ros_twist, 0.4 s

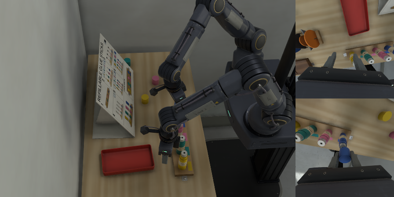R 409 35 164, -24 -9 -97, 33 -94 0, 35. L 492 301 182, 0 0 -100, -29 -96 0, 55. Base. Camera 636 1059 1430, -6 -64 -77, -100 7 1

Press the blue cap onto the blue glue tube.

right_twist: {linear: {x: 0.002, y: 0.020, z: -0.015}, angular: {x: -0.01, y: 0.01, z: 0.02}}
right_gripper: {position: 0.000}
left_twist: {linear: {x: 0.000, y: 0.000, z: 0.000}, angular: {x: 0.00, y: 0.00, z: 0.00}}
left_gripper: {position: 0.055}
cmd_vel: {linear: {x: 0.000, y: 0.000}, angular: {z: 0.000}}
